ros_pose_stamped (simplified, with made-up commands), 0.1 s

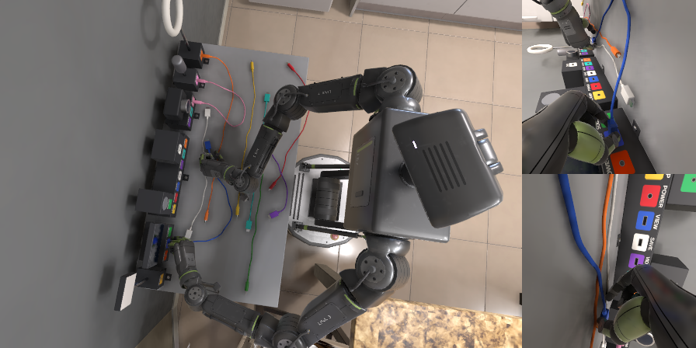R 553 -54 12, 31 -75 -59, 92 39 0, 15, tips 15 26 124, 15 69 125, 6 44 74, -9 40 66, -21 39 59. L 621 285 49, 78 -9 -62, 10 99 -2, 1, tips 20 -41 121, 14 -68 126, 7 -45 63, -10 -43 56, -21 -42 51. Base. Camera 340 145 1131, 2 -14 -99, -99 -15 1
right_pose: {position: {x: 0.5531, y: -0.0540, z: 0.0121}, orientation: {x: 0.493, y: 0.741, z: -0.252, w: 0.379}}
right_gripper: {position: 0.0154}
right_thumb: {thumb_x: 0.0146, thumb_y: 0.0262, thumb_z: 0.1242}
right_index: {index_x: 0.0151, index_y: 0.0690, index_z: 0.1253}
right_middle: {middle_x: 0.0062, middle_y: 0.0441, middle_z: 0.0744}
right_ring: {ring_x: -0.0095, ring_y: 0.0401, ring_z: 0.0659}
right_little: {little_x: -0.0213, little_y: 0.0390, little_z: 0.0594}
left_pose: {position: {x: 0.6205, y: 0.2850, z: 0.0486}, orientation: {x: 0.040, y: 0.899, z: -0.031, w: 0.434}}
left_gripper: {position: 0.0005}
left_thumb: {thumb_x: 0.0198, thumb_y: -0.0409, thumb_z: 0.1211}
left_index: {index_x: 0.0144, index_y: -0.0678, index_z: 0.1264}
left_middle: {middle_x: 0.0069, middle_y: -0.0451, middle_z: 0.0629}
left_ring: {ring_x: -0.0098, ring_y: -0.0433, ring_z: 0.0559}
left_little: {little_x: -0.0214, little_y: -0.0419, little_z: 0.0512}
base: {forward: 0.0000, left: 0.0000, turn_left: 0.000}

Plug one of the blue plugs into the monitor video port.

right_pose: {position: {x: 0.5554, y: -0.0538, z: 0.0119}, orientation: {x: 0.494, y: 0.741, z: -0.252, w: 0.379}}
right_gripper: {position: 0.0180}
right_thumb: {thumb_x: 0.0147, thumb_y: 0.0246, thumb_z: 0.1242}
right_index: {index_x: 0.0148, index_y: 0.0708, index_z: 0.1253}
right_middle: {middle_x: 0.0061, middle_y: 0.0440, middle_z: 0.0744}
right_ring: {ring_x: -0.0095, ring_y: 0.0405, ring_z: 0.0652}
right_little: {little_x: -0.0211, little_y: 0.0390, little_z: 0.0593}
left_pose: {position: {x: 0.6272, y: 0.2890, z: 0.0511}, orientation: {x: 0.064, y: 0.897, z: -0.042, w: 0.436}}
left_gripper: {position: 0.0000}
left_thumb: {thumb_x: 0.0225, thumb_y: -0.0704, thumb_z: 0.1040}
left_index: {index_x: 0.0247, index_y: -0.0202, index_z: 0.1020}
left_middle: {middle_x: 0.0067, middle_y: -0.0452, middle_z: 0.0634}
left_ring: {ring_x: -0.0099, ring_y: -0.0430, ring_z: 0.0559}
left_little: {little_x: -0.0217, little_y: -0.0419, little_z: 0.0510}
